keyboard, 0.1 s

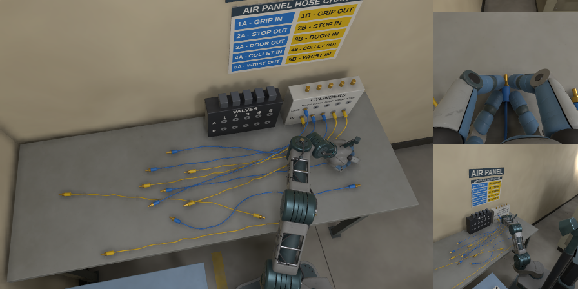R 539 1201 554, 72 68 13, -35 52 -78, 16, tips 0 -15 158, 18 0 158, 0 20 157, -19 0 158. Base. Camera 1226, 0 89 45, 100 -1 0

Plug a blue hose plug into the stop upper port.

> d1 x3 thumb 0 2 0 index -2 0 0
